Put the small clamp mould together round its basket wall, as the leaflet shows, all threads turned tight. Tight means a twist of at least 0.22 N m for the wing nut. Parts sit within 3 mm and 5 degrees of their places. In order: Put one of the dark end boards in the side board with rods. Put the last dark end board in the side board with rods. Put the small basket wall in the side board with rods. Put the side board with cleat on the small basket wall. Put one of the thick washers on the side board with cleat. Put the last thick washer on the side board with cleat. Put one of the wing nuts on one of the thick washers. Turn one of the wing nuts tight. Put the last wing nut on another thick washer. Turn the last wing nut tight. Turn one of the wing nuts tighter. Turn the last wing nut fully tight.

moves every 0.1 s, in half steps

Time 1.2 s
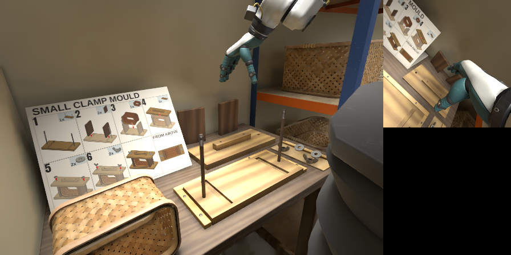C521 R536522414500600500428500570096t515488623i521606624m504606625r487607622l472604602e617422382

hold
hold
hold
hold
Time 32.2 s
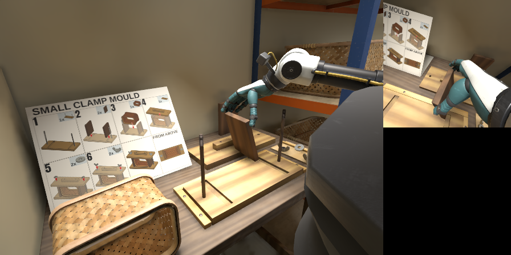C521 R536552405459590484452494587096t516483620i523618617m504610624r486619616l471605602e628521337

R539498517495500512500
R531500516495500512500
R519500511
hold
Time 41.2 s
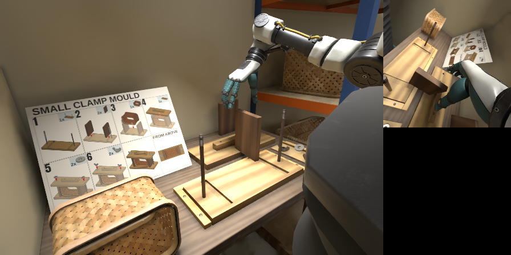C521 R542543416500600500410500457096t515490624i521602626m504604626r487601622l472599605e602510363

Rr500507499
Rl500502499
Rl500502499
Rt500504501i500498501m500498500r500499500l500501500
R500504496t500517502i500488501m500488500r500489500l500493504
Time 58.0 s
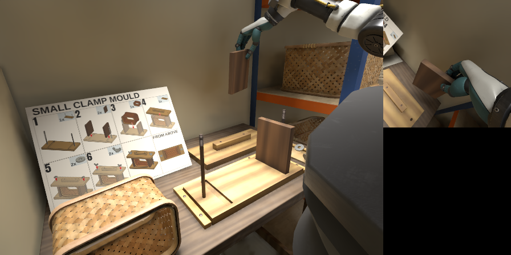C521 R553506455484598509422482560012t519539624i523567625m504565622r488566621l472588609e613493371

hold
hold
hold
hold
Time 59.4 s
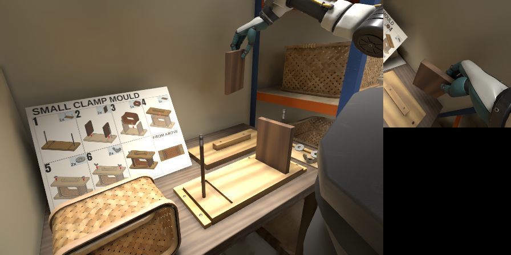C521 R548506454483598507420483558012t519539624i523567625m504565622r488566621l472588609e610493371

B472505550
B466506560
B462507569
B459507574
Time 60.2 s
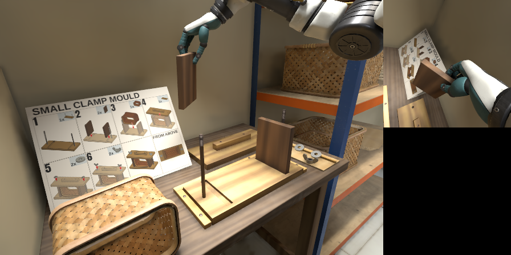C521 R501505414482598500404483524012t519539624i523567625m504565622r488566621l472588609e588493360

B456507579
B458507575
B463506567
B468505558
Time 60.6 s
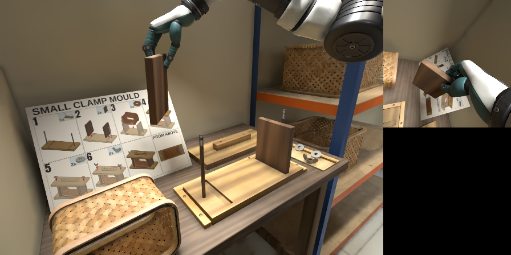C521 R481505380482598496402482500012t519539624i523567625m504565622r488566621l472588609e578493350

B472505551
B478504541
B484503529
B491502515
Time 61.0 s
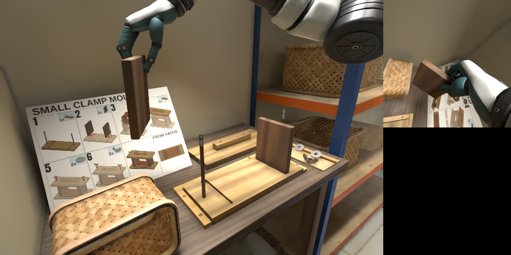C521 R473505362483598494402482488012t519539624i523567625m504565622r488566621l472588609e573493344

hold
hold
hold
hold
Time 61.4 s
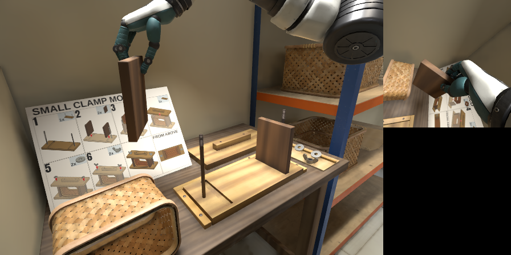C521 R472505361483598494402482487012t519539624i523567625m504565622r488566621l472588609e573493343

hold
hold
R525490508500492498500
R546488523498486494500
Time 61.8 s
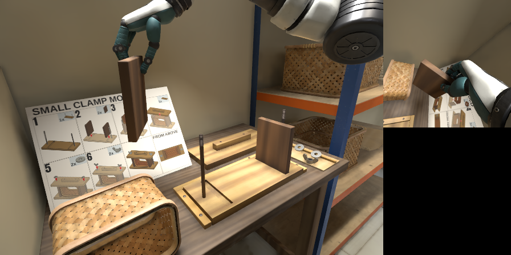C521 R473505361483598494403483486012t519539624i523567625m504565622r488566621l472588609e574493344

R575484542497476490500
R594482549495470486500
R608486552495466486500
R608494544495466486500
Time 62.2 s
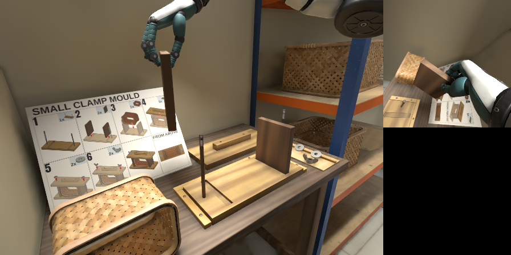C521 R489503370493599489405490469012t519539624i523567625m504565622r488566621l473588609e585480353

R593514531495470488500
R574534519495472490500
R552566504496476494500
R535590491498480498500
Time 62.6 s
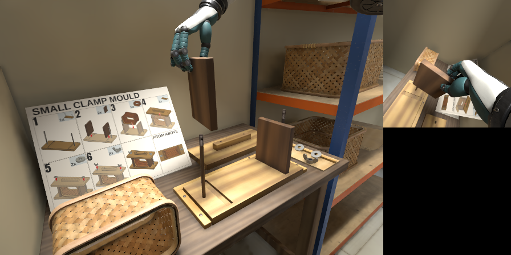C521 R504510375501599486412494452012t519539624i523567625m504565622r488566621l472588609e592473357

R523606480498484502500
R518610475498486504500
R516612471496488504500
R516610469498488504500
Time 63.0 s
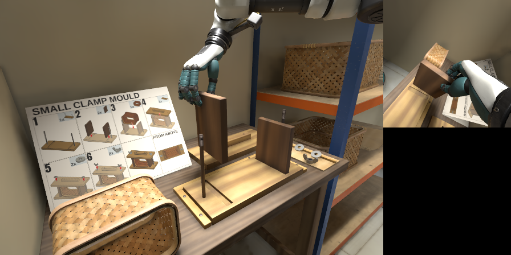C521 R507531371500599485418491444012t519539624i523567625m504565622r488566621l472588609e595479356

R514598475498490506500
R510582479500492506500
R507562487
R503540492
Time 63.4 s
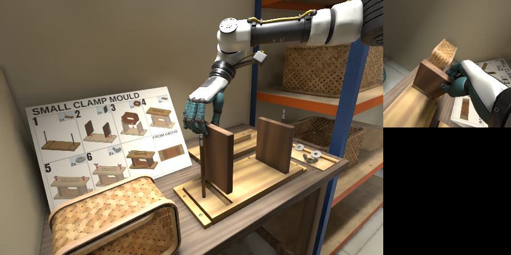C521 R509549367498599484421489440012t519539624i523567625m504565622r488566621l473588609e595488352

R502518496
hold
hold
hold
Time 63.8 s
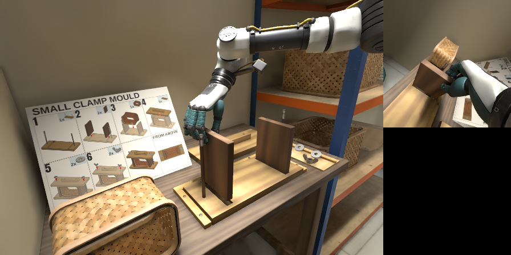C521 R509552367498599484421489439012t519539624i523567625m504565622r488566621l472588609e594491351

R502496498
R502498500500500498500
R500502500
R500504498
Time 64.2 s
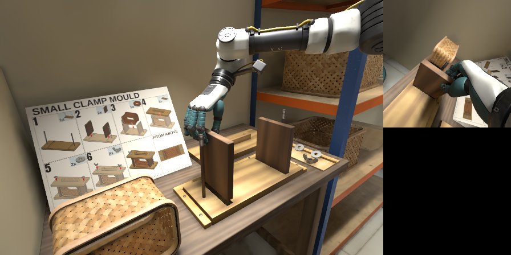C521 R509552368498599484421489439012t519539625i523567625m504565622r488566621l472588609e593491351

R502506496
R504508496
R504508496
R502508498
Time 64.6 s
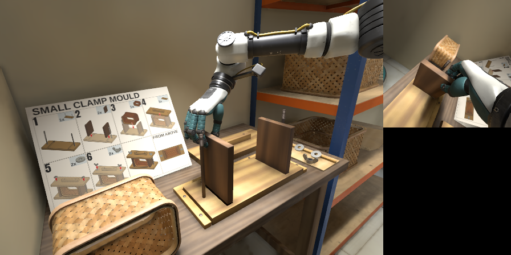C521 R509555368499599484421489439012t519539624i523567625m504565622r488566621l472588609e593493350

R502506498
R502508496
R502504498
hold
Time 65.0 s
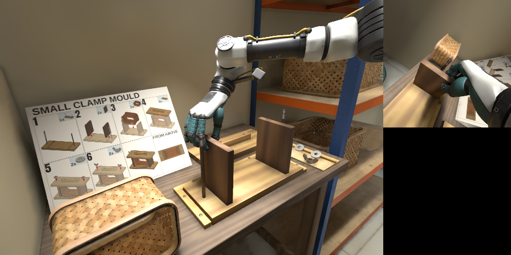C521 R509557368499599484421489439012t519539624i523567625m504565621r488566621l472588609e592495349

R502496498
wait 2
R502498496t499516494i499492498m500494498
Rt500499500i500499500m500499500
Rt500498500i500502500m500502500r500502500l500501500
Rt500496500i500504500m500504500r500505500l501502500
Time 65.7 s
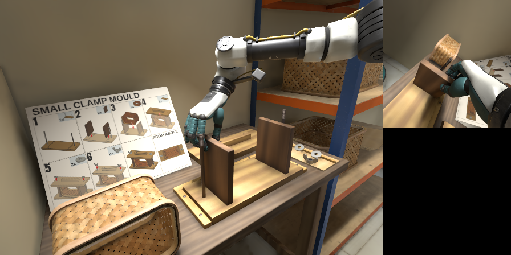C521 R509557367499599484421489439015t519536625i523568625m504566622r488566622l472588609e592495349

Rt499485499i500512500m500512501r500511500l501506499
Rt497479499i499514500m500516502r500509500
Rt497484500i499507501m500510503l500502500
Rt497493500i499499500m500501502l499497501
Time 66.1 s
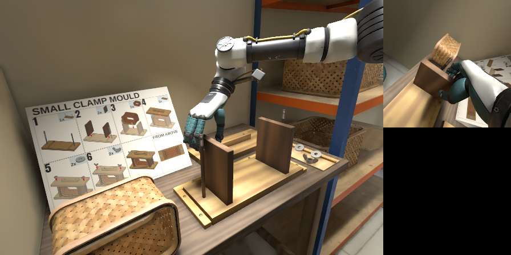C521 R509557368499599484421489439047t517519624i522581625m504581624r488576622l473594608e591495349

Ri499495500m500495501l499497501
R502494498l499494501
Rl500492500
Rl500493499
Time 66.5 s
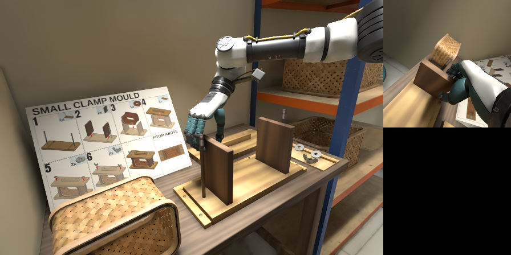C521 R509557368499599484421489439044t515517624i521576625m504576625r488577622l473583611e591495349

R502482496l500493499
R504456498l499499499
R502430498
R500416498500502500500
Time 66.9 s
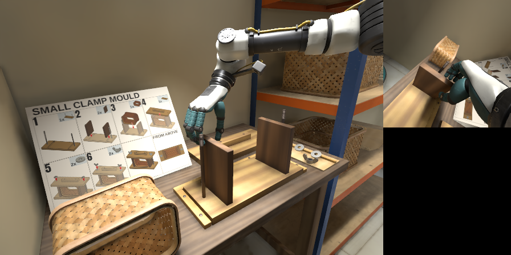C521 R509553368499599484421489439044t515518624i521576625m504576625r488577622l472578609e594490351

R489422493502510496500
R475438488501522492500
R454456477503532492500
R439472466503538492500
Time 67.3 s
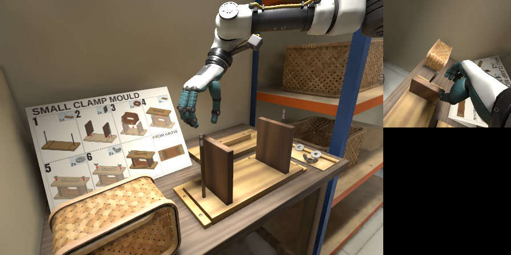C521 R505539366501599486414493449044t515518624i521576625m504576625r488577622l472579609e596484354

R433484457506542494500
R430492451506544496500
R432498447506544498500
R436502443504544498500
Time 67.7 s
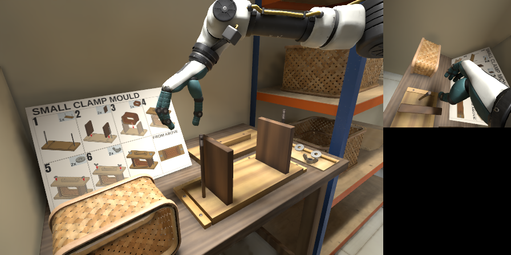C521 R492537358501599489403498474044t515518624i521576625m504576625r488577622l472579609e591494349

R439504440506544498500
R443504440506546500500
R447506440506546502500
R451506439506546502500
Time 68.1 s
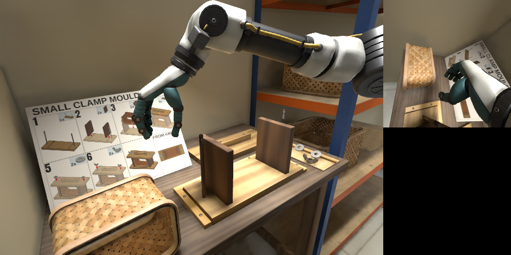C521 R481539347499600491400499503044t515518624i521576625m504576625r488577622l472579609e582510335

R453506437506544502500
R457506437506544500500
R459508437506544500500
R461506437508544499500
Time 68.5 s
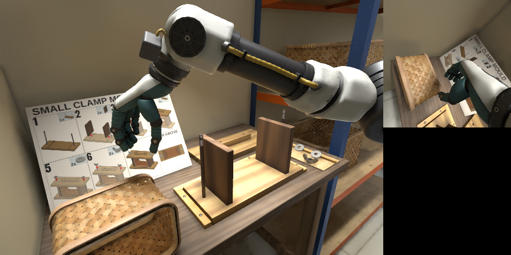C521 R472541335497600495405498532044t515518624i521576625m504576625r488577622l472579609e570521315

R465508438508544501500
R469510438506544502500
R472516442506544502500
R474520446506544500500
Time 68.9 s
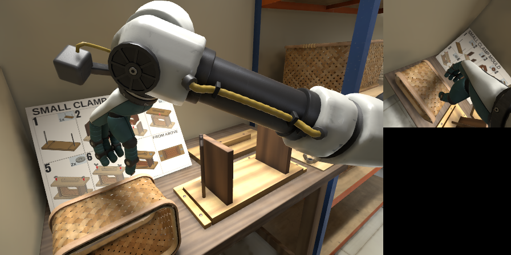C521 R465543324495600499418496558044t515518624i521576625m504576625r488577622l472579609e561524295

R479526455508542499500
R485532463506536502500
R492534477506526502500
R497534488504516500500
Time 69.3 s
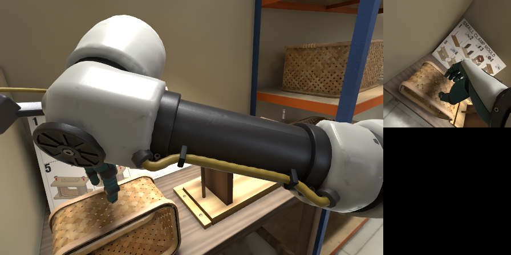C521 R462550317495600504434494575044t515518624i521576625m504576625r488577622l472579609e557523283

R500526496
R504514498500502500500
hold
R502496498
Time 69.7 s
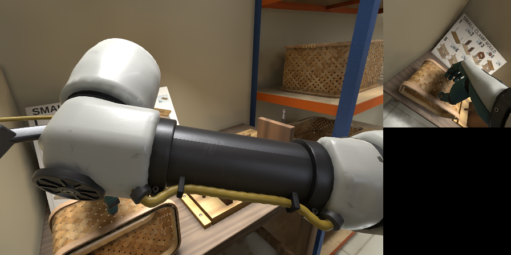C521 R461554317496600505437493577044t515518624i521576625m504576625r488577622l472579609e557523281

hold
hold
Rt500494501i500509500m500504501r500501500
Rt498476499i500527496m500518499r500510500l500504500
Rt499460493i500541489m500534495r500525498l499514497
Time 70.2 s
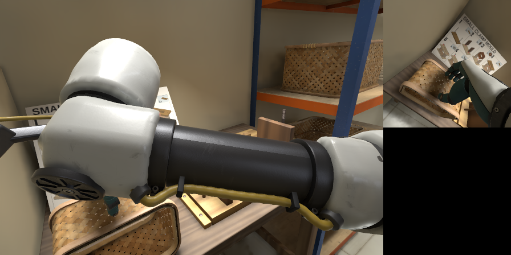C521 R461553317496600505437493577060t515510625i521587625m504582625r488579622l472580609e557523281

Rt500458485i500538486m500545485r500544488l498530489
Rt501469483i499524488r500541484l498535481
Rt500484487i500514490r500527486l499528481
Rt500494494i500507495m500508495
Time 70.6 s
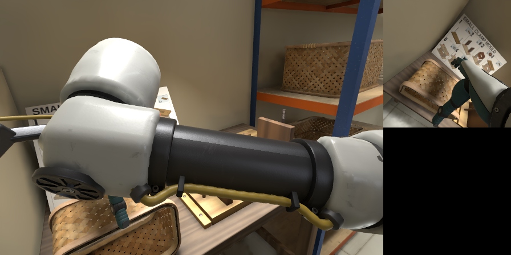C521 R461553317496600505437493577096t515466609i521626610m504626611r488626608l470617592e557523281

Rt500498497m500505497r500504497l500508491
R502500498m500503498
R502510502500504500500r500501499
R502524504500508500500l499502498
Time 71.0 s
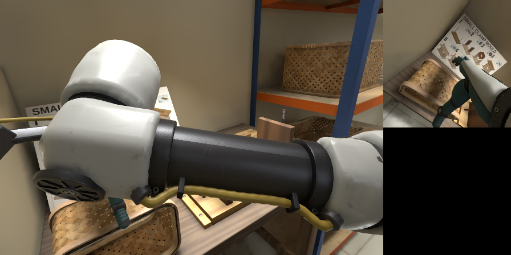C521 R461554317496600505437493577096t515464606i521630607m504630608r487630605l470624585e557523281

R502534504
R502538502
R502534498
R502524498
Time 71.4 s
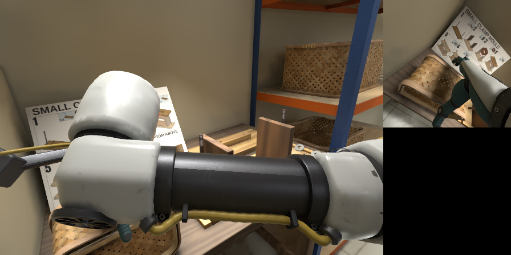C521 R461562318496600505439494579096t515464606i521630607m504630608r487630604l469625583e557523282

R502512498
hold
hold
hold
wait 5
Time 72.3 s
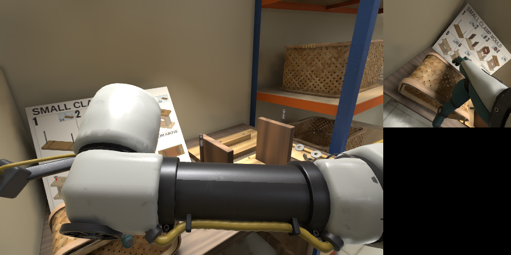C521 R461564318496600505439493579096t515464606i521630607m504630608r487630604l469625583e558524281

R502496500t500508508i500488510m500488510r500488510l503491510
Rt500512510
Ri500487510m500487510r500488509l502490510
Rt500508505i500486509m500487508r500488508l501489509
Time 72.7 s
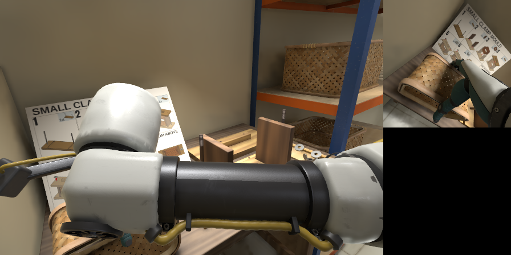C521 R461563318496600505439493579096t515473614i521619617m504617619r488618615l472615595e558524282

R502496498t501503503i500495502m500499500r500495504l500495505
Rt501510504i499489503m500498498
Rt501523508i499484504m500496498
Rt501527508i499484504m500493500
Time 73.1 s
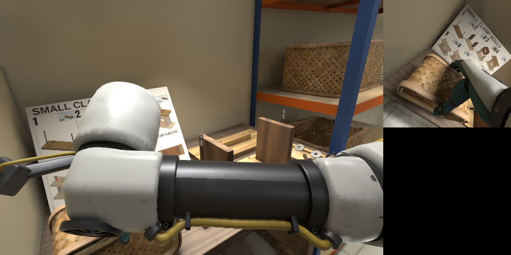C521 R461563318496600505439493579096t515483619i521613619m504612619r488614618l472609599e557523282

Rt500524507i500480506m500490504r500497501l500499501
Rt501526505i500477507m500489504r500494503l500496503
Rt501526505m500489504r500494503
Rt500529505i499475508m500487504r500495502l500496503
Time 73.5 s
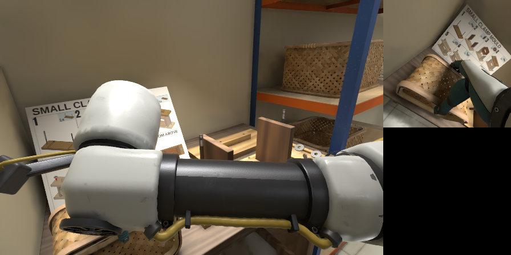C521 R461563318495600506439493579096t515484620i521611620m504610622r488610620l472606601e557523282

Ri499476507r500494502
Ri500494502m500489503r499508497
Ri502506496r498516493
Ri503506496r498515493
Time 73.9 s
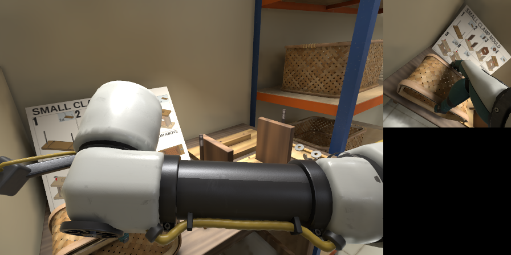C521 R461563318495600506439493579096t515489622i522618618m504613622r486621616l472604603e558524282

Rt500525504i504506496m500484502r499510495
Rt500521503i504507495m500480503r500501500
Ri502508495r501497502
Rt499519503i499502499r501495502
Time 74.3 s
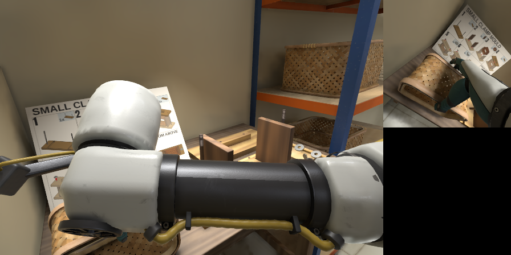C521 R461563318496600505439493579096t516490622i526627612m503615622r486624615l472604603e557523282

hold
hold
hold
R502480498
R504456498
